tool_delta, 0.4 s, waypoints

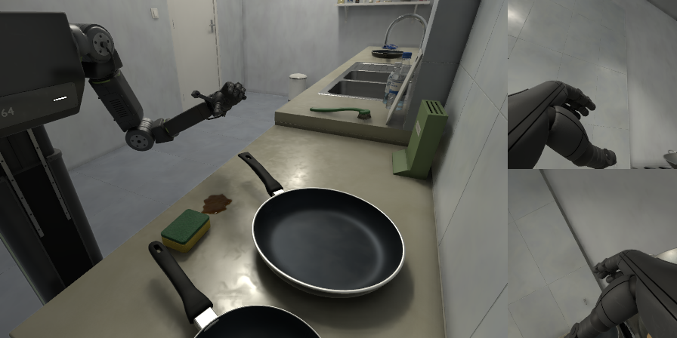R -352 148 209, 91 17 38, 41 -34 -84, 81, tips 13 -10 103, 18 89 104, 3 90 105, -11 90 102, -24 88 86. L -79 196 691, -3 16 -99, -60 78 14, 58, tips 13 -5 105, 18 -76 106, 3 -76 105, -10 -77 102, -24 -78 91. Camera 471, -1 50 87, 100 1 0

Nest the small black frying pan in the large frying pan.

R500500500500500500500 L500531592476508554503t500503499i500499500m500500500r500500500l500499500
